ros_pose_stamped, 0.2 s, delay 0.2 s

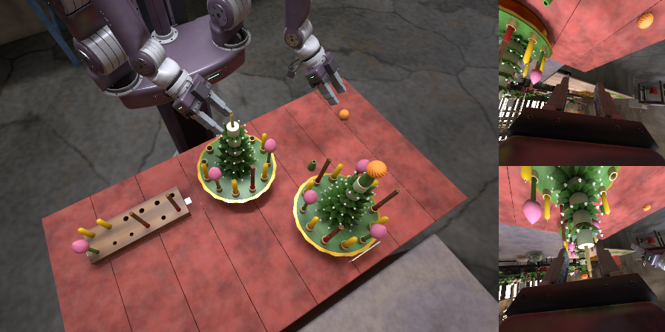R 362 -1 1114, 54 46 -70, -65 76 0, 52. L 407 373 1050, 64 35 -68, -47 88 1, 48. Base. Camera 766 -149 1662, -40 23 -89, 50 86 0
right_pose: {position: {x: 0.3615, y: -0.0013, z: 1.1138}, orientation: {x: -0.317, y: 0.865, z: 0.135, w: 0.364}}
right_gripper: {position: 0.0516}
left_pose: {position: {x: 0.4066, y: 0.3729, z: 1.0496}, orientation: {x: -0.221, y: 0.891, z: 0.102, w: 0.385}}
left_gripper: {position: 0.0479}
base: {forward: 0.0000, left: 0.0000, turn_left: 0.000}

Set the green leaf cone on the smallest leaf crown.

right_pose: {position: {x: 0.3693, y: -0.0936, z: 1.1023}, orientation: {x: -0.231, y: 0.912, z: 0.084, w: 0.328}}
left_pose: {position: {x: 0.4486, y: 0.3298, z: 0.9677}, orientation: {x: -0.150, y: 0.904, z: 0.070, w: 0.394}}
base: {forward: 0.0000, left: 0.0001, turn_left: 0.000}
